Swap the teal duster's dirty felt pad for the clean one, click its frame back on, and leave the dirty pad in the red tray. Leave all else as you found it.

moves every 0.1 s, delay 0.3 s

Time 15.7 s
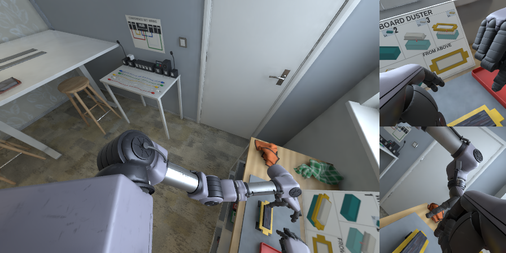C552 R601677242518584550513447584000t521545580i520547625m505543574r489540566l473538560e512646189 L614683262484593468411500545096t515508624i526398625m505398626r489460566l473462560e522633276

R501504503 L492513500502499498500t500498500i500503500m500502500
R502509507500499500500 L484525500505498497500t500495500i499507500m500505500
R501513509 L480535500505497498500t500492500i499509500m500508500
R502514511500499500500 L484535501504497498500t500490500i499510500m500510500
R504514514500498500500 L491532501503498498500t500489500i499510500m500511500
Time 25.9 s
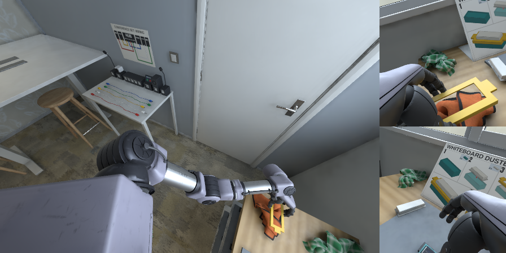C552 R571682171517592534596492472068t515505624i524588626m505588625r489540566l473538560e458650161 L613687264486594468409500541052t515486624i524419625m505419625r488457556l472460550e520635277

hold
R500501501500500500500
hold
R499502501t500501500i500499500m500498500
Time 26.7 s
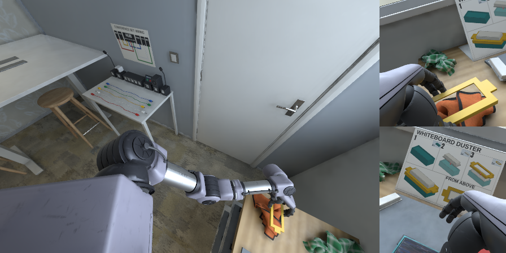C552 R567684162521593530588495453067t515505624i524588626m505588625r489540566l473538560e453649158 L613687264486594468409500541052t515486624i524419625m505419625r488457556l472460550e520635277

R498524508t500510500i499489500m500489500
R499519503t500508500i499495500m500495500
R500510500t500503500i500495500m500496500
R500504500t500503500
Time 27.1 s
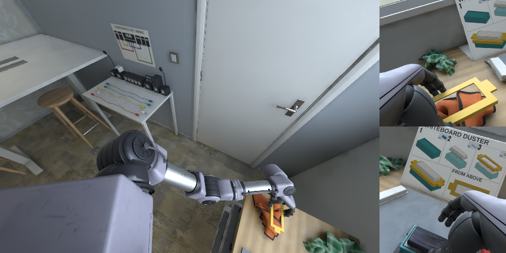C552 R565694168521593529588495453045t515516625i523577626m505577625r489540566l473538560e452649168 L613687265486594468409500541052t515486624i524419625m505419625r488457556l472460550e520635277

Rt500503499i500496499r500500499l500500499
Rt500507498i500495499m500496499r500500497l500500497
Rt501510497i500494498m500495498
Rt501510498r500500497l500500497
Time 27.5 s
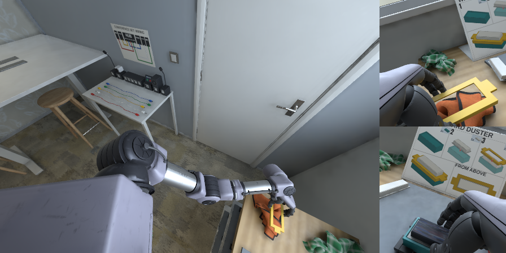C552 R565699169521593529588495453032t515523625i523570626m505570625r489540566l473538560e452649169 L613687264486594468409500541052t515486624i524419625m505419625r488457556l472460550e520635277

Ri500494499m500495499r500500497l500500498
R500499500r500500497l500500498
R500494500r500500497l500500498
R500487499t500509498i500494499m500495499r500500497l500500498
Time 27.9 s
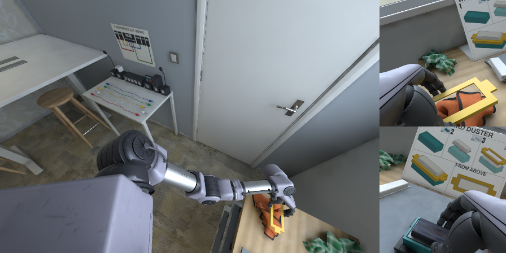C552 R565699169521593529588495453028t515525624i522568625m505569624r489540563l473538556e452649169 L613687264486594468409500541052t515486624i524419625m505419625r488457556l472460550e520635277

R500477497500498500500t500508499m500496499l500501498
R500472492500495500500t500506499i500496499m500497499r500501498l500501498
R499482478500487500500t501504500i500498500m500499500
R498496464500478500500t501502500i500499500r500502500l500501500
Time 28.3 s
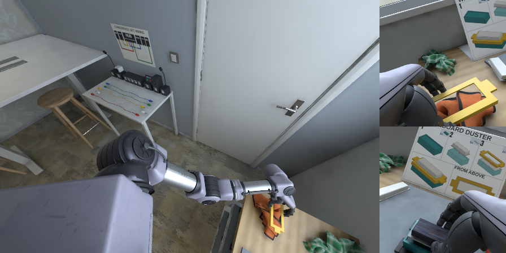C552 R565695169521593530588495453026t515526624i522567625m505567625r489540559l473538554e452649169 L613687264486594468409500541052t515486624i524419625m505419625r488457556l472460550e520635277

R497503455500473500500t501501500m500501500r500501502l500500501
R497504455500472500500t500500499i500499500r500500503l500500502
R497504459500474500500r500499503l500499503
R498504463501477500500r500499503
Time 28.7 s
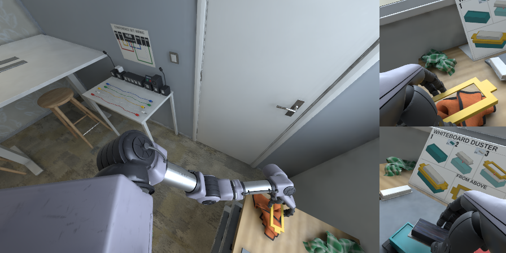C552 R564689158514593533597495476027t515525624i522567625m505568625r488542558l473539553e452645145 L613687264486594468409500541052t515486624i524419625m505419625r488457556l472460550e520635277

R498505465501478501500t500501500l500499502
R499504466500480500500t500504500i500498499m500498500l500500501
R499503467500481500500t500506499i500497499m500497499r500500499l500500499
R498503469500482501500t500506499r500501498l500501498
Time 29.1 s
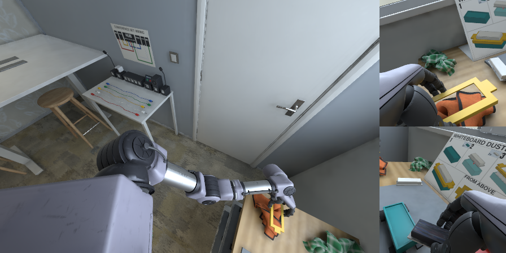C552 R562692141500593536599495514029t515524624i522568626m505568625r489541562l473538556e462621106 L613687264486594468409500541052t515486624i524419625m505419625r488457556l472460550e520635277

R499502470500481500500t501504500i500498500m500498500
R499502473500482500500t501503500m500499500
R499501484501489500500t501502500
Rt500502500r500499500l500500501
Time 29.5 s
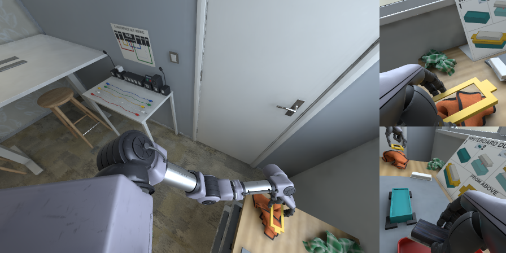C552 R561693127489593534591495541028t515525624i522567625m505568625r488541561l473538555e476605094 L613687264486594468409500541052t515486624i524419625m505419625r488457556l472460550e520635277

R499500499500499501500t500501500i500499500r500499501
R500500500r500499502l500499502
hold
R500502500t500501500m500500499r500500502
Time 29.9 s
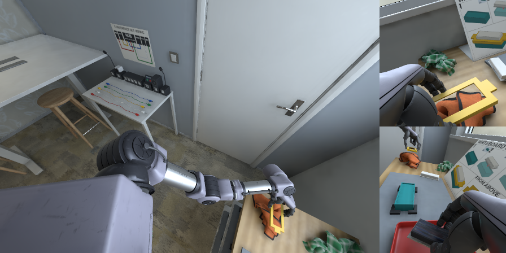C552 R561694121485593533585494553028t515524625i522567626m505568625r488541561l473539555e481606094 L613687264486594468409500541052t515486624i524419625m505419625r488457556l472460550e520635277

R500510500499500502500l500500501
R500519499499500503500
R500523500499501503500r500500501l500500501
R500521500m500500501l500500501 Lt507454484
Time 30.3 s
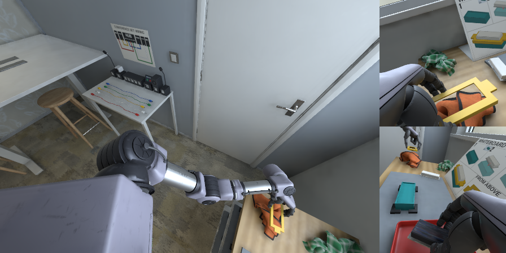C552 R561694121484593533584495553029t515523625i522568626m505568625r489541563l473538556e481607094 L613687264486594468409500541052t515486624i524419625m505419625r488457556l472460550e520635277

R500515500
R500509500
R500504500r500500501
hold
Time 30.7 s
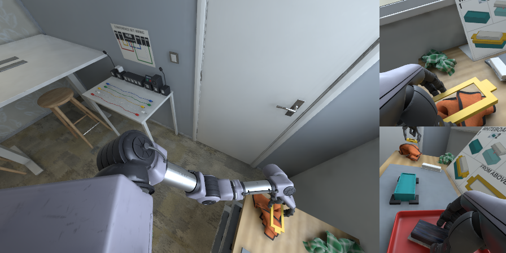C552 R561703121481593532585499553030t515523625i522568626m505569625r489541564l473538558e481618101 L613687264486594468409500541052t516487624i524419625m505419625r488457556l472460550e520635277

R500501500
hold
Rt500501500 Lt503453484
R500501500i500499500
R500502500t500499500i500501500
R500501500m500501500
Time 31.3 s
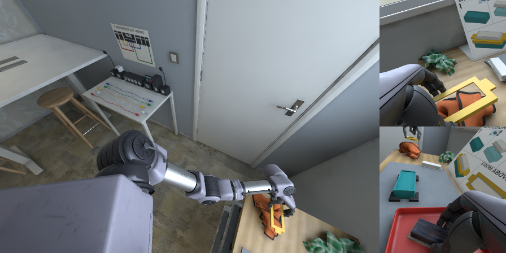C552 R561705121481593532585499553030t515523625i522568626m505568625r489541565l473538558e482620103 L613687264486594468409500541052t517487624i524419625m505420625r488457556l472460550e520635277

R500499500t500499500i500501500m500502500
R500494500t500499500i500502500
R500487500t500497500i500503500m500503500
R500477499t500494500i501507500m500506500
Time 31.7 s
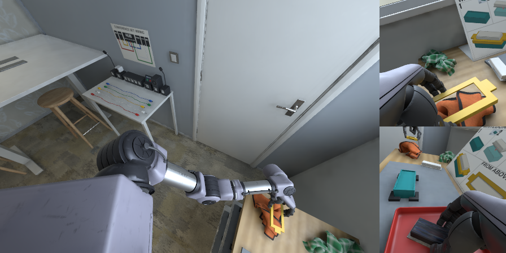C552 R561705121481593532585499553031t515522625i522568626m505569625r489541565l473538558e482620103 L613687264486594468409500541052t516487624i524419625m505420625r488457556l472460550e520635277

R501470501t500492500i501510500m500509500r500500501l500500501
R510471514500498500500t500491500i501511500m500510500
R520478528501497500500t500490500i501510500m500511500l500500501
R527489539501497499500t500491500i501509500m500509500
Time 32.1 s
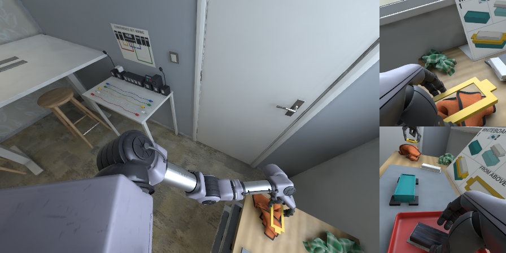C552 R561700121482593532585499553038t515519625i523572626m505573625r489541565l473538558e481614099 L613687265486594468409500541052t516487624i524419625m505420625r488457556l472460550e520635277

R531496543501497499500t500495500
R532500544501496499500t500498499i500503499
R532501543500496499500
R532501543500497499500
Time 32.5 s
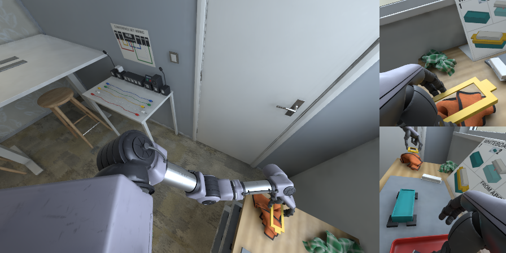C552 R568690131481593531583498556063t515508625i524585626m505586626r489541566l473538559e483615099 L613687264486594468409500541052t516487624i524419625m505420625r488457556l472460550e520635277

R532500544500497499500
R532500544500496500500
R532501543500496500500
R531501542500496499500
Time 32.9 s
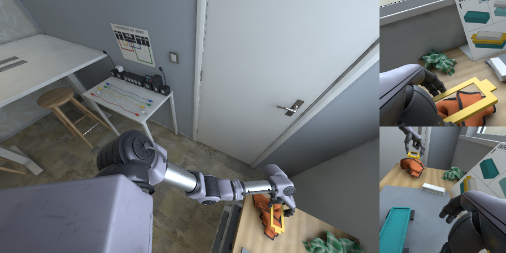C552 R582690150480593531580497560067t515506624i524588625m505588626r489541566l473538559e493635119 L613687264486594468409500541052t516487624i524419625m505420625r488457556l472460550e520635277

R531500543500496499500
R531500542499497499500
R532500543499497499500
R532500543500496499500
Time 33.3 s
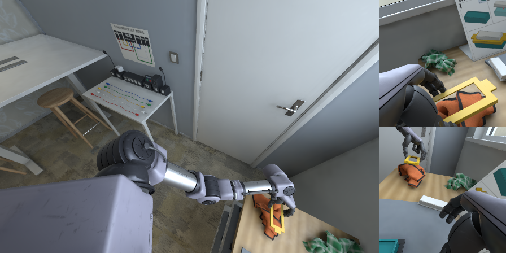C552 R595691169479593531576496565067t515506624i524588625m505588626r489541566l473538559e508644141 L613687264486594468409500541052t516487624i524419625m505420625r488457556l472460550e520635277

R531500542500496499500
R527500537500497499500 Lt503454484
R521500529500498499500
R511500516
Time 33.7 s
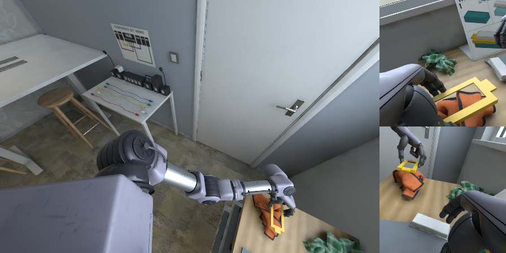C552 R609691188477593529572496569067t515506624i524588625m505588626r489541566l473538559e524641160 L613687264486594468409500541052t516487624i524419625m505420625r488457556l472460550e520635277

R504500505
R500501500500500499500
hold
hold
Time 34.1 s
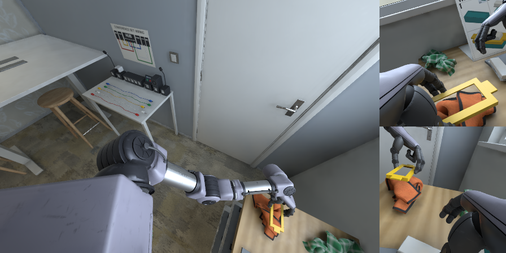C552 R618691200477593529570495571067t515506624i524588625m505588626r489541566l473538559e534635171 L613687264486594468409500541052t513487624i524420625m505419625r488457556l472460550e520635277

R494509500t500503500i500497500m500499499 Lt507453484
R488518501t500507500i499494500m500495499
R485525501t500510500i499491500m500492500
R488526501t500511500i499490500m500490500
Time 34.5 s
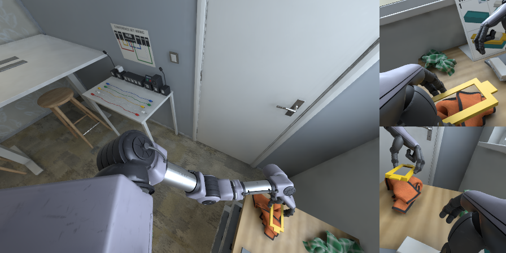C552 R618691201478593529570494571067t515506624i524588625m505588626r489541566l473538559e534635171 L613687264486594468409500541052t513487624i524420625m505419625r488457556l472460550e520635277

R493523500t500511500i499489500m500489500
R497519500t500510500i499490500m500489500
R500511500t500501500i500499500m500499500
Rt500497500i500501500m500501500
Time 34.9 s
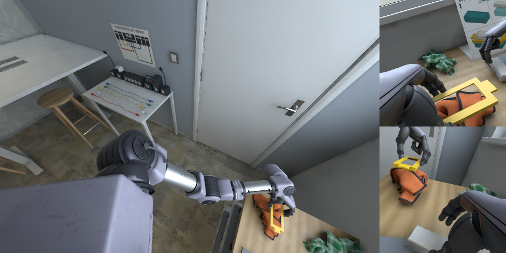C552 R613701201478593529570494571049t515515624i523579625m505580625r489541566l473538559e531638171 L612687264486594468409500541052t515487624i524420625m505420625r488457556l472460550e520635277

Rt500499500i500498500m500498500
Rt500504500
Rm500496500
Rt500502500m500499500
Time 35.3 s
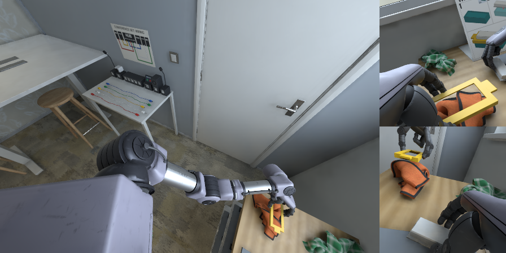C552 R612706201478593529570494571038t515521624i523573625m505574625r489541566l473538559e532637171 L613687264486594468409500541052t515487624i524420625m505420625r488457556l472460550e520635277

Rt500505499i500497499m500498499r500500499l500500499
R500499500t501509498i500495499m500496499r500500497l500500497
R500493500t501510498m500495499
R500486500t501510498i500495499m500495499r500500497
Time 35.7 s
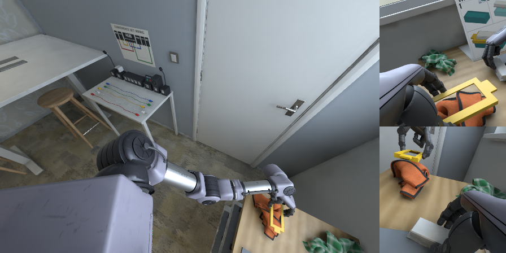C552 R612706201478593529570494571032t515523624i523570625m505570625r489541566l473538559e532637171 L613687264486594468409500541052t515487624i524420625m505420625r488457556l472460550e520635277

R499475499500501500500i500494499r500500497l500500498
R496468497500503500500m500495498l500500498
R483475488500513500500r500500497l500500498
R469487480500523501500t500509498m500495499l500501498
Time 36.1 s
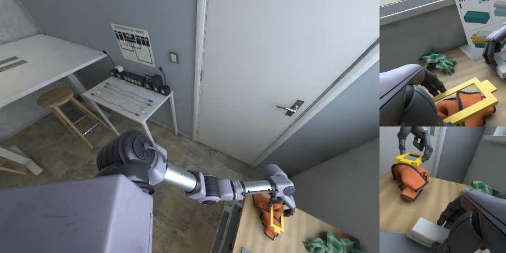C552 R612701201478593529570494571028t515525624i522569625m505569625r489541562l473538556e530638171 L613687264486594468409500541052t515487624i524420625m505420625r488457556l472460550e520635277

R459497475500529501500r500501497l500501498
R458500474500530500500
R460501474501530500500t501508499m500496499r500501498l500501498
R459502474501531500500t501506499i500497499m500497499r500501498
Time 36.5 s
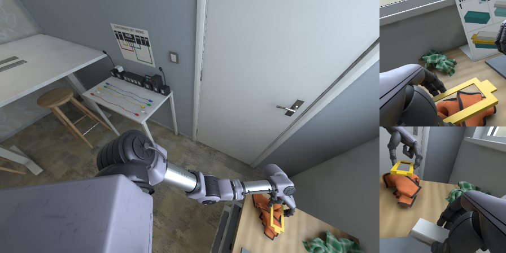C552 R603692195485593533585495553026t515526624i522567625m505567625r488541559l473538553e514647167 L613687264486593468409500541052t515487624i524420625m505420625r488457556l472460550e520635277

R459502474500531500500t501504500i500498500m500498500r500501499l500501499
R458502474500531500500t500502500i500499500m500499500r500500501l500500501
R460502475500530500500t500501500r500499503l500500502
R461502476500530500500i500499500m500500499r500499503l500499503
